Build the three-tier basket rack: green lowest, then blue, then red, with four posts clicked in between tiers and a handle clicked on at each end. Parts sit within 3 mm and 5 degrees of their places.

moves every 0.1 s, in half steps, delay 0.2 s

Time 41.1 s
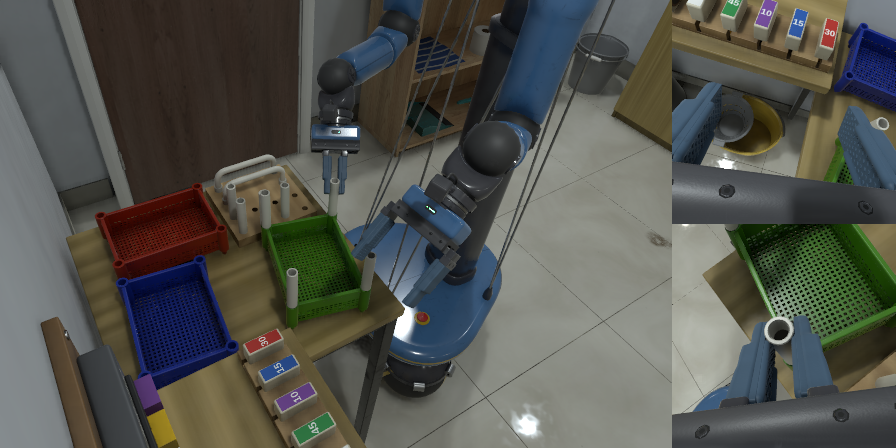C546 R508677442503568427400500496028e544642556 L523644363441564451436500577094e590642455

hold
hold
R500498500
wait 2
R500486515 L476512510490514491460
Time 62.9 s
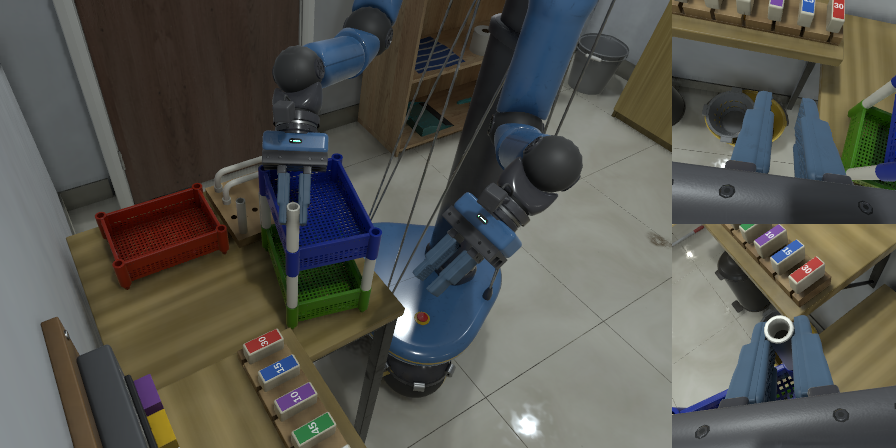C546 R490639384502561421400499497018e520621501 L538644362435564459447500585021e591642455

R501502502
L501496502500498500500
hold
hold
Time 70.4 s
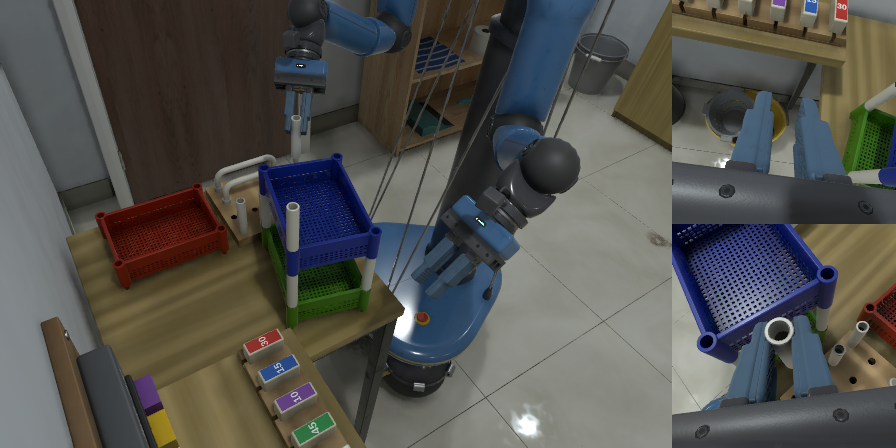C546 R490641448498565424400500503018e537642547 L537645361435564459447500585021e591642455

R546430441501484498500
R548446428499484498500
R551466419498484499500
R552480413500486500500
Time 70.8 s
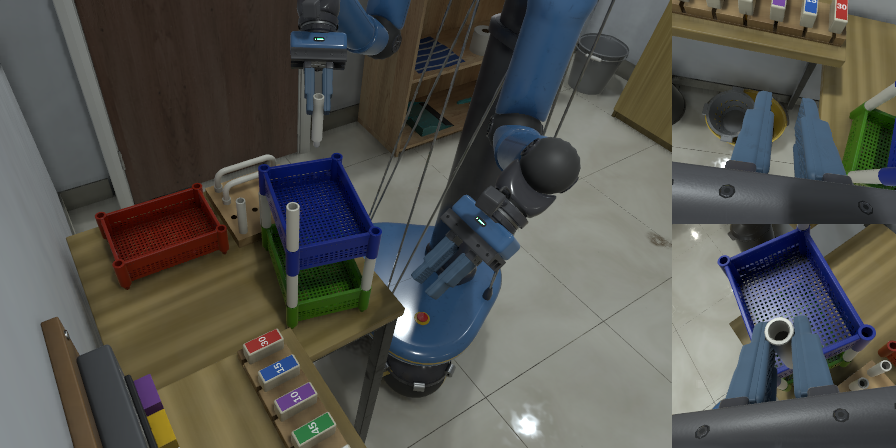C546 R500626436507565424400500491018e529639533 L537645361435564459447500585021e591642455

R553494411500486500500
R553506411498486499500
R550516413498488499500
R550522414500488500500
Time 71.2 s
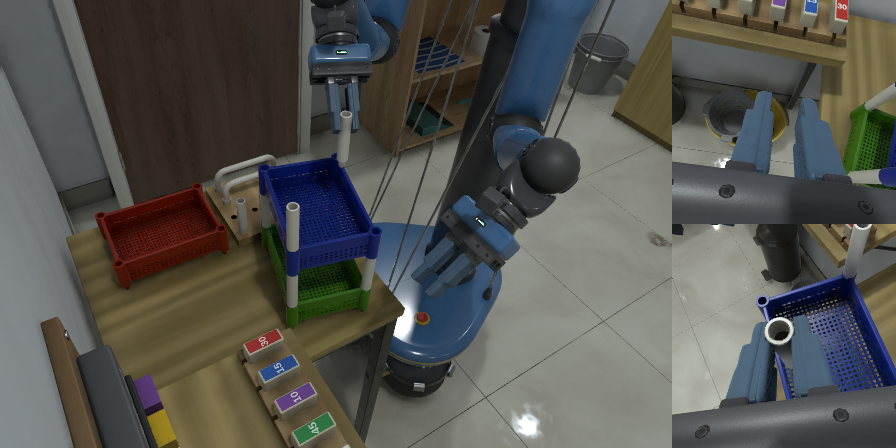C546 R512624416516565425402500480018e528634519 L537645361435564459447500585021e591642455

R544524425500490500500
R537522438498492501500
R525518455498494501500
R517512471
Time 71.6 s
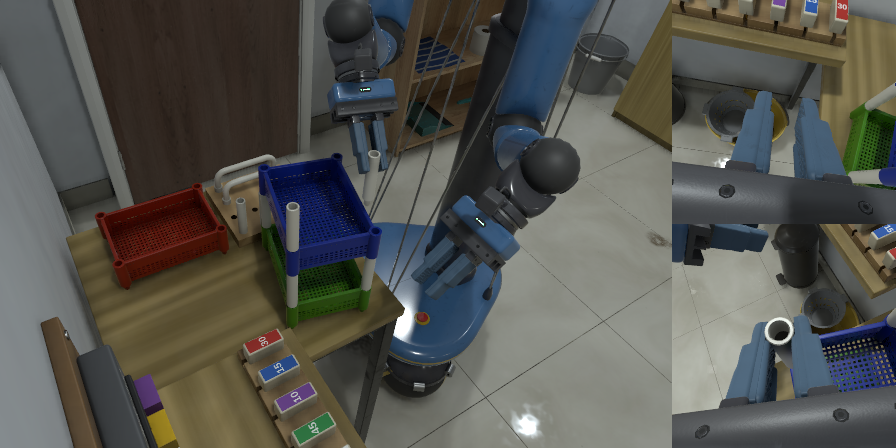C546 R522629399522565427404500472018e530629509 L537645361435564459447500585021e591642455

R508508486
R501502496500500500500
hold
hold
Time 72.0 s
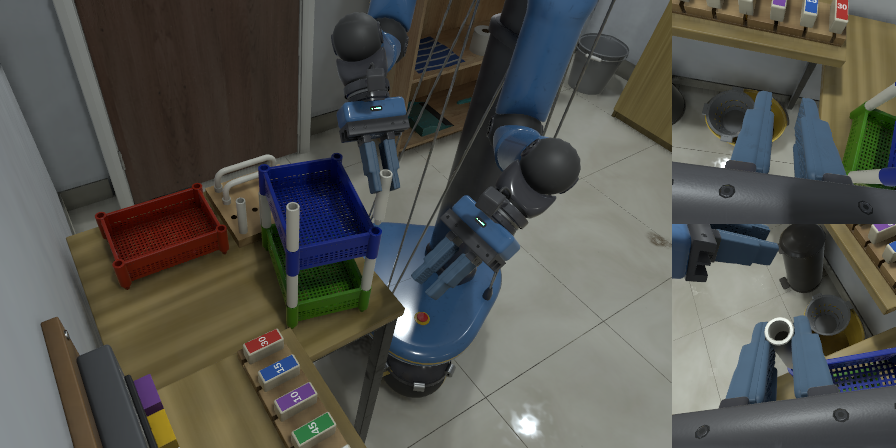C546 R524631395522564427404500471018e530628507 L537645361435564459447500585021e591642455

hold
hold
R499500502
hold
R499500502
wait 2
R500512500
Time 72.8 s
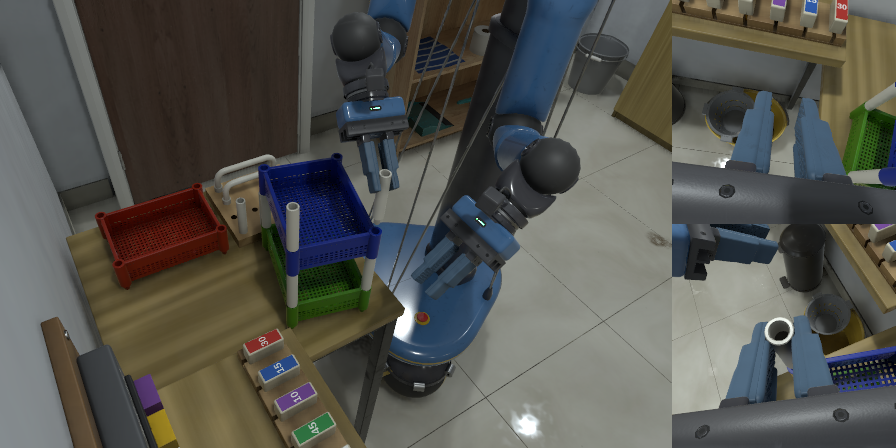C546 R524631395522565427404500471018e530628507 L537645361435564459447500585021e591642455

R500524500498500499500
R500526500
R500522500
R500522500
R500524500
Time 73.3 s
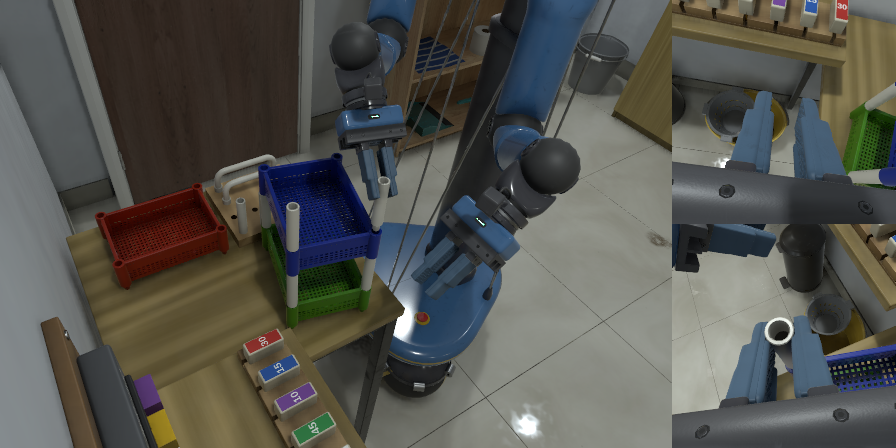C546 R524636395523564426404500471018e531629509 L537645361435564459447500585021e591642455

R500530500
R500534500
R499538502
R500536500
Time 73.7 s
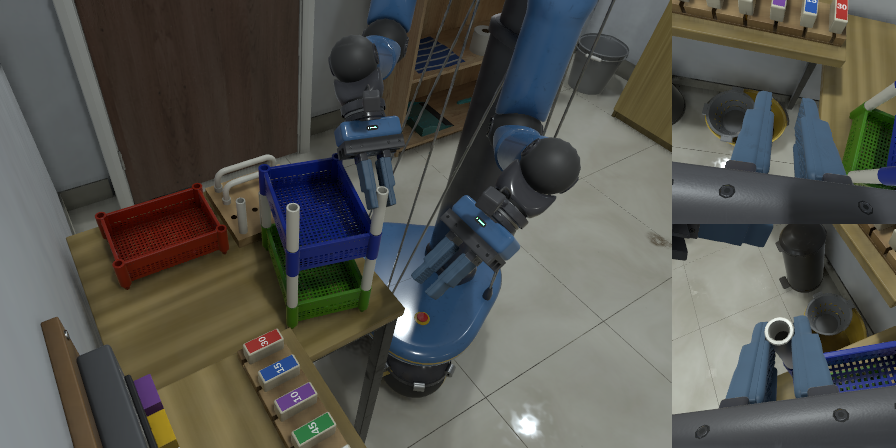C546 R524639395523563426404500470018e531630511 L537644361435564459447500585021e591642455

R499522498
R499506498
R500504500
R499502502
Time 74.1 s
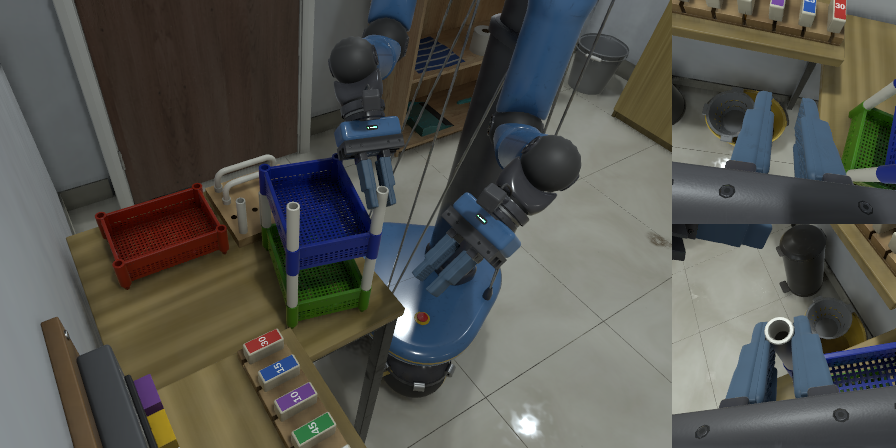C546 R524639395523562425404500470018e531630510 L537645361435564459447500585021e591642455

hold
R499502502
hold
hold
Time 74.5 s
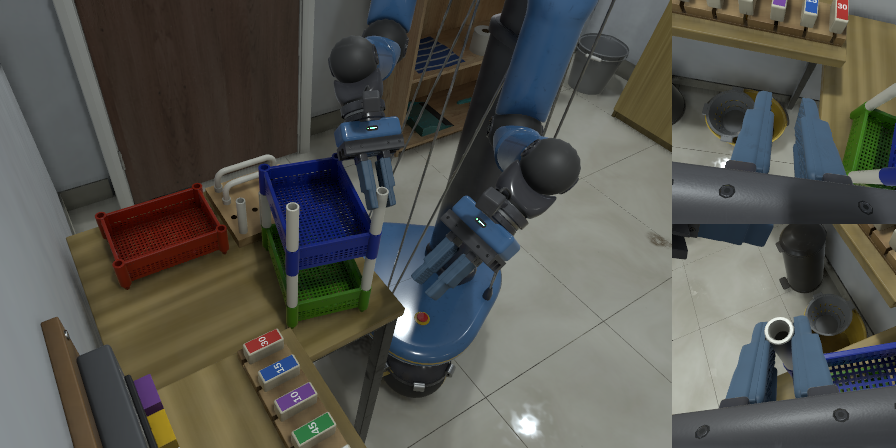C546 R524639395523563426404500470018e531630510 L537645361435564459447500585021e591642455

R500502500502500501513
hold
hold
hold
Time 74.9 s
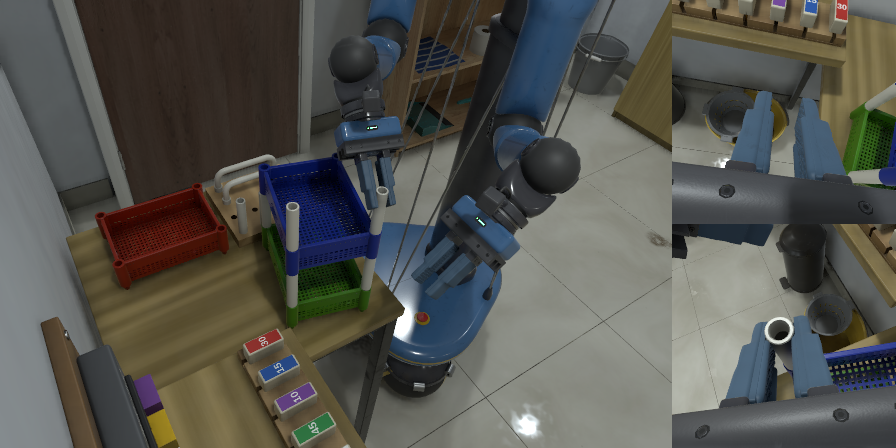C546 R524639395523563426405500470018e531630511 L537645361435564459447500585021e591642455

hold
hold
hold
hold
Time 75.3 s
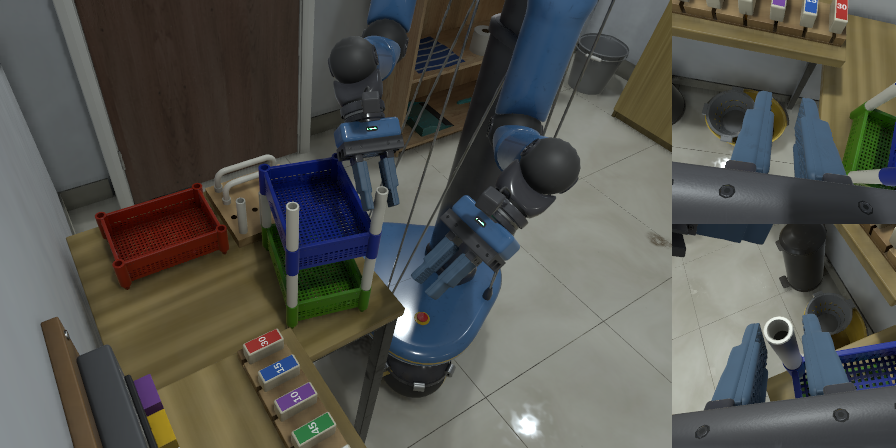C546 R524640395523564426405500470031e531630510 L537645361435564459447500585021e591642455

hold
R496486515
R491474531
R489476532
R488484528
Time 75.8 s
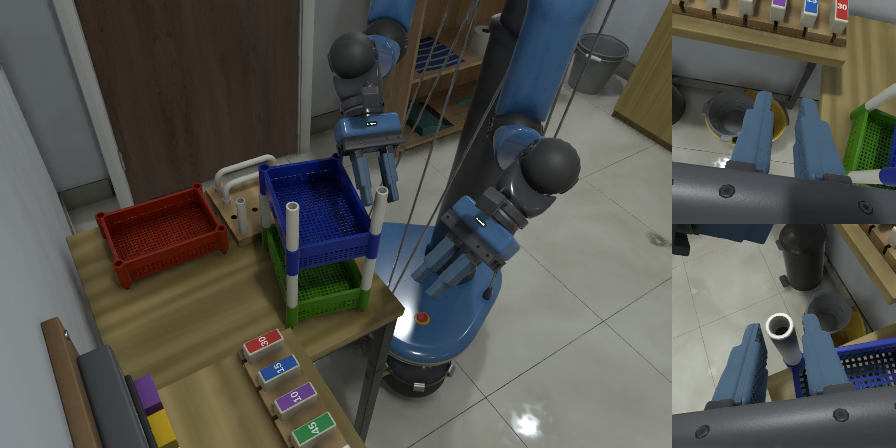C546 R523637398523564426404500470031e531631512 L537645361435564459447500585021e591642455

R478498531501504498500
R465510542501508498500
R452518559500510500500
R440520572500510500500
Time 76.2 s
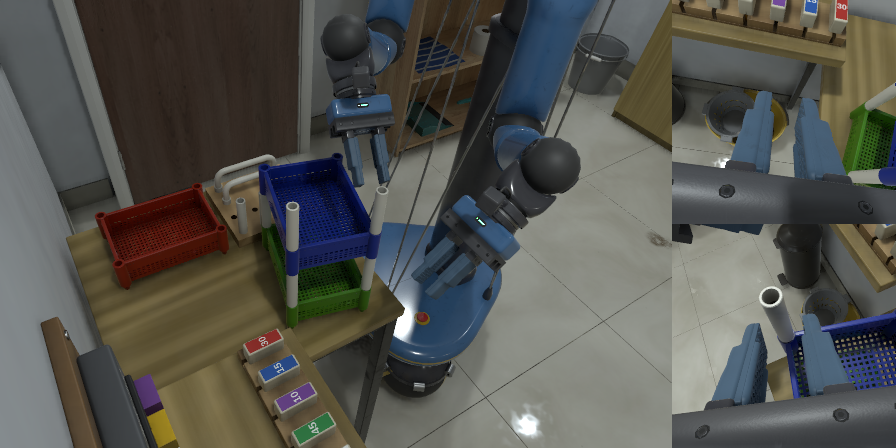C546 R518636406521564426404501473031e530633517 L537645361435564459447500585021e591642455

R438520578500510500500
R438518578502510501500
R439520576502512501500
R435522575500516500500
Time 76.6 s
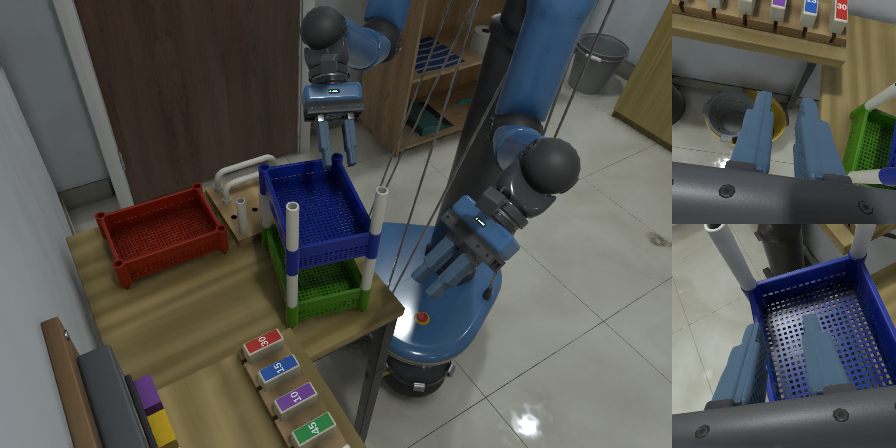C546 R505640423515564425402501481031e530638530 L537645361435564459447500585021e591642455

R433526572500520500500
R432534568502524501500
R433546560502528501500
R436558550500530500500
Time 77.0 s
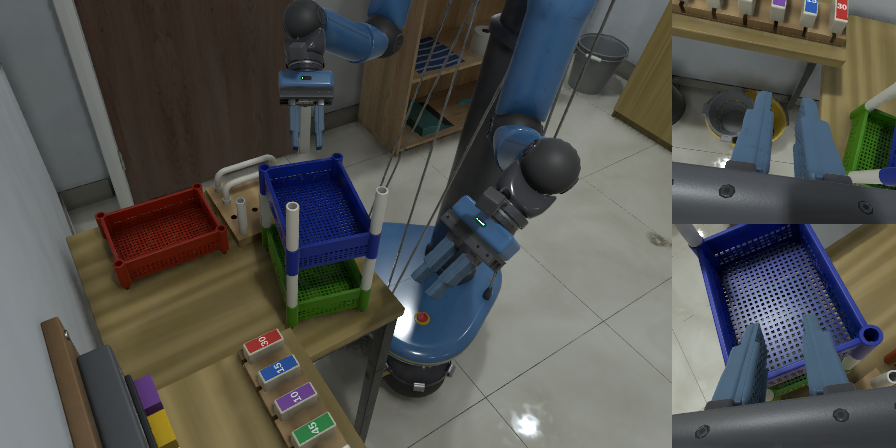C546 R490646439504564423400501496031e533641542 L537645361435564459447500585021e591642455

R441572537500532500500
R447582524502532501500
R459582511502526501500
R471576500499522502500
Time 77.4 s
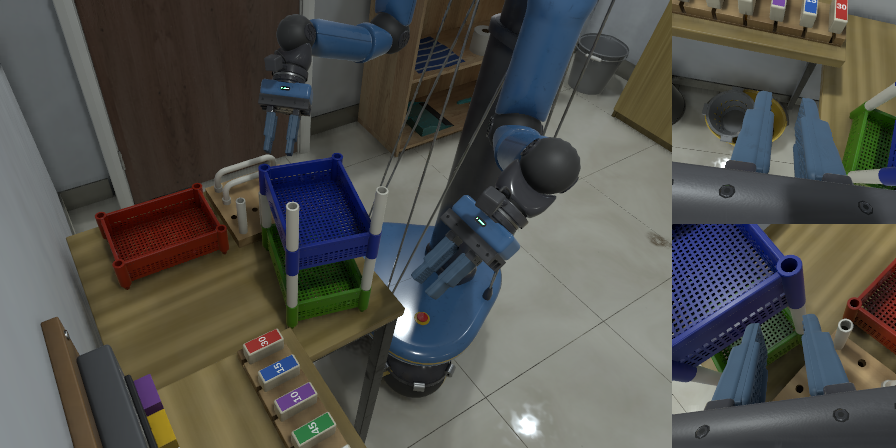C546 R477662448486565425402501519031e538642549 L537645361435564459447500585021e591642455

R481560494499516502500
R490542493500508500500
R497522495500504500500
R500506500
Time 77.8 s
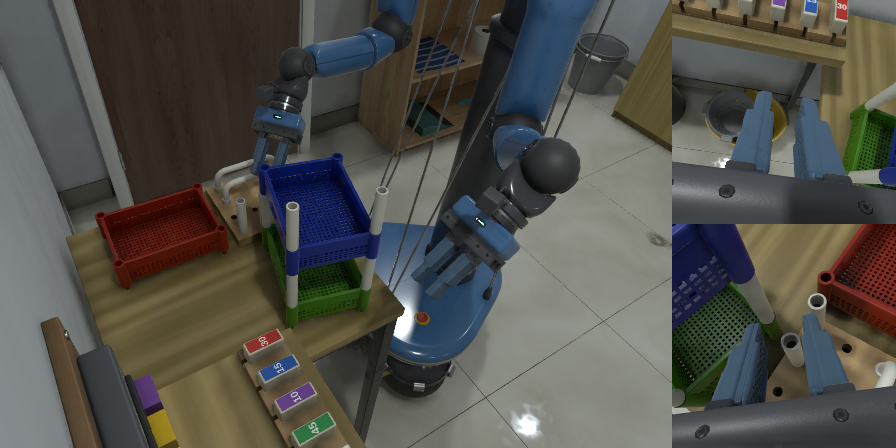C546 R472675447477564427405501531031e539642550 L537645361435564459447500585021e591642455

hold
hold
hold
hold
R497514489
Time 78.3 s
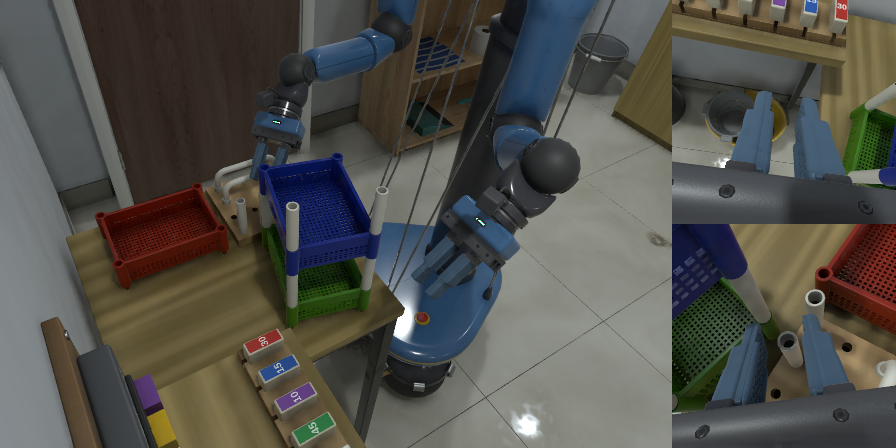C546 R472676447476564427405500532031e539642550 L537645361435564459447500585021e591642455

R495530482
R498542487
R499548496
R500546500
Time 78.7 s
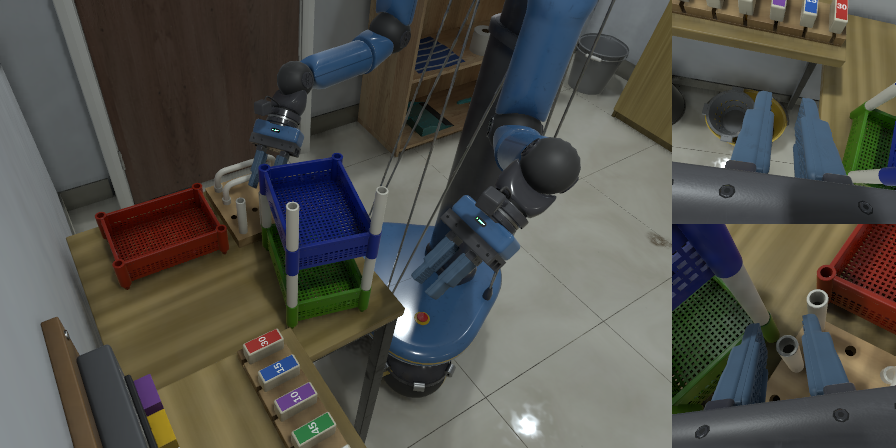C546 R471682445476564427405500531031e538642548 L537645361435564459447500585021e591642455

R499536502
R499520502
hold
hold
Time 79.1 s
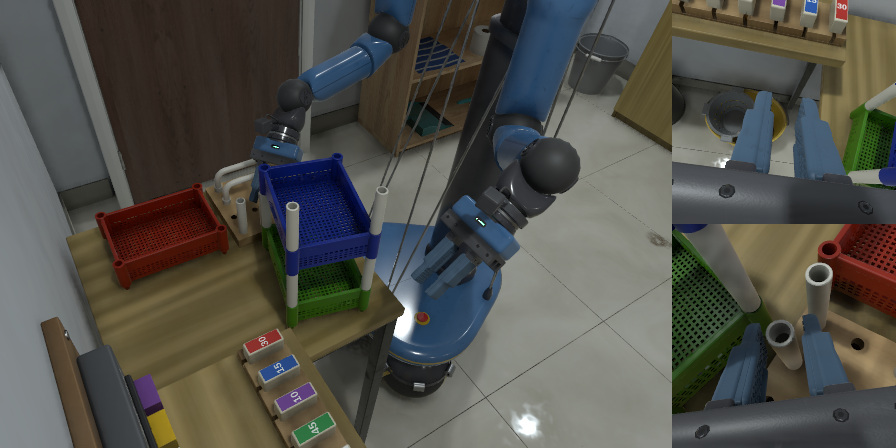C546 R471690445476564427405500531031e537642547 L537645361435564459447500585021e591642455

R502500501
hold
hold
R500500500500500500469
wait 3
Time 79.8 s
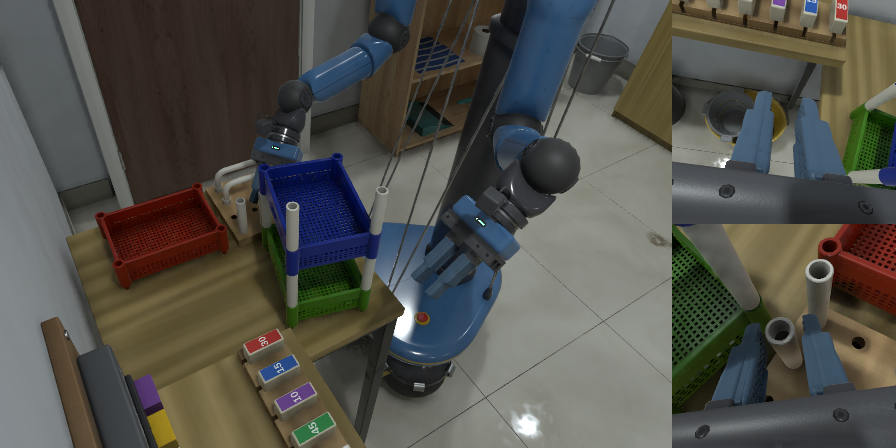C546 R471690445476564427405500531031e537642547 L537645361435564459447500585021e591642455

hold
hold
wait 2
R500478500
R499458502
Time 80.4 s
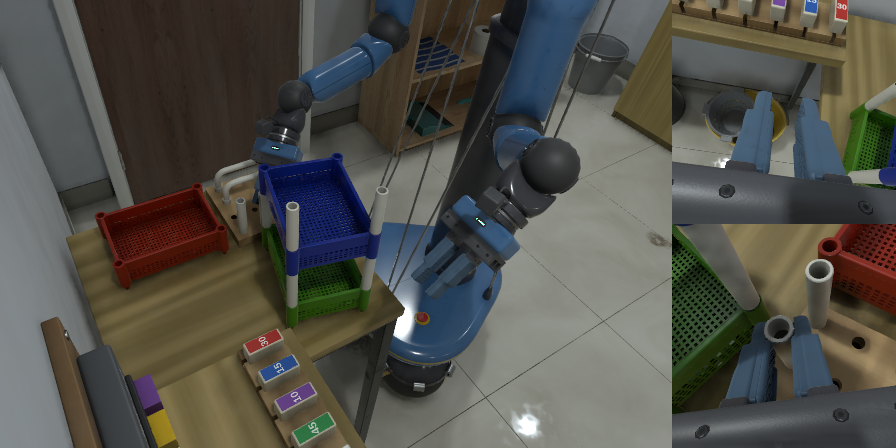C546 R471690445476564427405500531018e537642547 L537645361435564459447500585021e591642455

R496454505
R494452507
R495432509
R497412510500498500500
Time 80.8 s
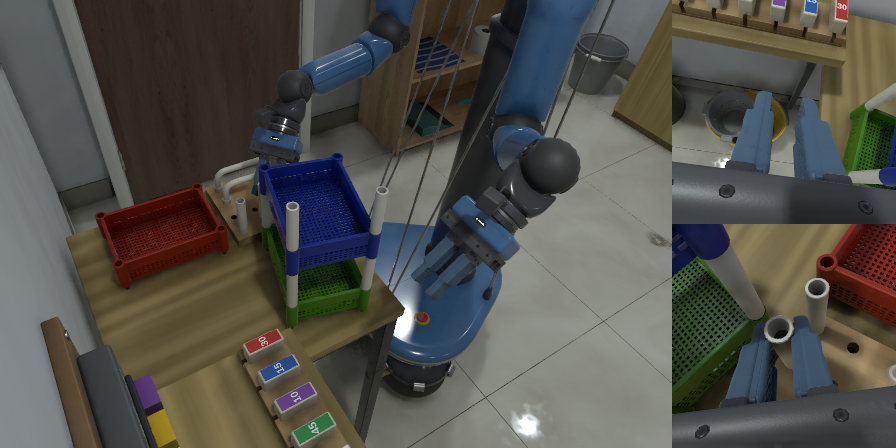C546 R470682446476564427405500532018e538642548 L537645361435564459447500585021e591642455

R503402503
R511398497500496500500
R515398492500494500500
R513400485500494500500
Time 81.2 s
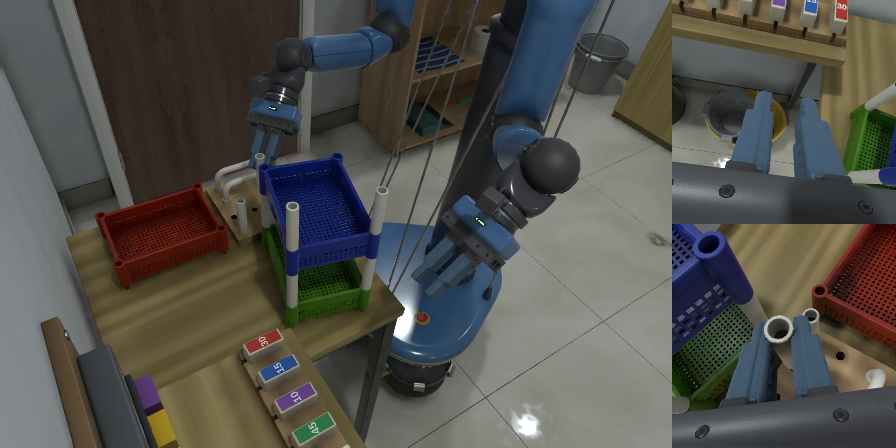C546 R471662447477564427405500530018e537642547 L537645361435564459447500585021e591642455

R509400476500494500500
R509406469500492500500
R507428462500492500500
R505450456
